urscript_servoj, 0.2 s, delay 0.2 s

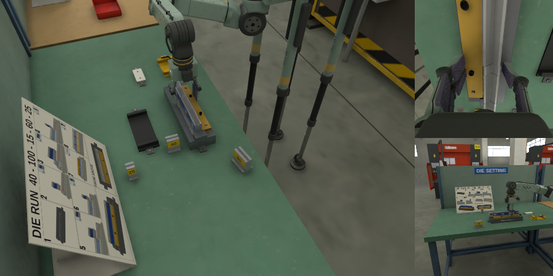R joints 20 104 -76 106 107 -99 -1, 603 266 68, 0 0 -100, 100 0 0, 64. Torso joints 584. Base. Camera 845 1095 824, -24 -62 -75, -93 37 0
servoj([0.3505, 1.8074, -1.3218, 1.8526, 1.8727, -1.7361, -0.0116])
rq_move(119)
set_torso([0.584])
set_base([0.000, 0.000, 0.0000])

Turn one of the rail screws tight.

servoj([0.3821, 1.7945, -1.3141, 1.8525, 1.8595, -1.7459, -0.0454])
set_base([0.000, 0.000, -0.0001])
